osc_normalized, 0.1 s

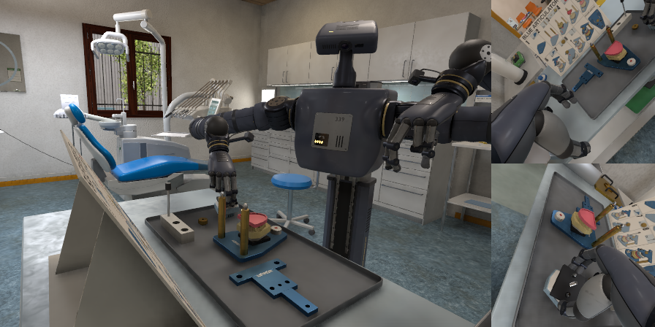R 414 -170 56, 0 0 -100, 58 81 0, 53, tips 15 12 124, 24 80 125, 6 80 125, -10 41 58, -22 41 52. L 390 279 227, 0 0 -100, -87 50 0, 68, tips 15 -5 125, 24 -88 125, 6 -88 126, -10 -40 66, -22 -39 59. Camera 1031 389 330, -76 -61 -20, -63 77 3

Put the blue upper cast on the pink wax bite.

[0.003, 0.007, 0.038, 0.000, 0.000, 0.000, 0.21, 0.000, 0.000, 0.000, 0.000, 0.000, 0.000, 0.000, 0.000, 0.000, 0.000, 0.005, -0.009, 0.000, 0.000, 0.000, 0.000, 0.000, 0.000, 0.000, 0.000, 0.000, -0.42, 0.000, 0.000, 0.000, 0.000, 0.000, 0.000, 0.000, 0.000, 0.000, 0.000, 0.000, 0.000, 0.000, 0.000, 0.000]
